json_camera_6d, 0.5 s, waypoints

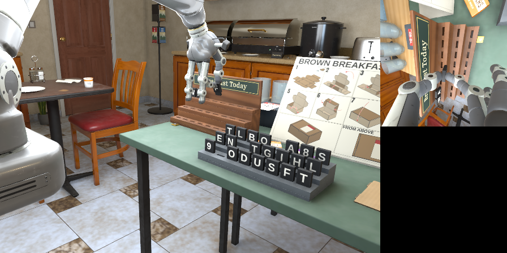R 86 -160 1061, 33 75 57, -63 63 -46, 6, tips 0 -15 176, 30 111 167, 0 14 178, -30 111 168. Base. Camera 340, 1 -96 -29
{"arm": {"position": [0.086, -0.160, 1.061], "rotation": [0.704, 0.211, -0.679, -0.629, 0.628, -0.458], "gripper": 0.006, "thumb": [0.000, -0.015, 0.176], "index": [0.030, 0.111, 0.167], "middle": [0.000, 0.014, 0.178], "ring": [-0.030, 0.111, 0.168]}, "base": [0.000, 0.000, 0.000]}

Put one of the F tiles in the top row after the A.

{"arm": {"position": [0.055, -0.165, 1.147], "rotation": [0.701, 0.216, -0.679, -0.622, 0.650, -0.435], "gripper": 0.000, "thumb": [0.000, -0.012, 0.175], "index": [0.030, 0.111, 0.167], "middle": [0.000, 0.008, 0.176], "ring": [-0.030, 0.112, 0.167]}, "base": [0.000, 0.000, -0.001]}
